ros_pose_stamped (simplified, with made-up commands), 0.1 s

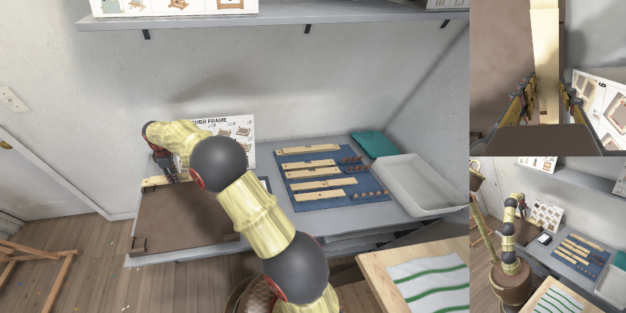R 555 479 905, 0 -2 -100, 99 14 -1, 39. Base. Camera 56 199 1613, 66 -1 -75, -1 -100 1
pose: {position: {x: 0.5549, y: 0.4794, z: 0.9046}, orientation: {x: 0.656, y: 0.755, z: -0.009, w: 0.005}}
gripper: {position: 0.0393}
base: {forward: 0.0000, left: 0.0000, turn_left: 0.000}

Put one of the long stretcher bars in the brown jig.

pose: {position: {x: 0.5563, y: 0.4802, z: 0.8971}, orientation: {x: 0.655, y: 0.755, z: -0.007, w: 0.003}}
gripper: {position: 0.0012}
base: {forward: 0.0002, left: 0.0000, turn_left: 0.000}
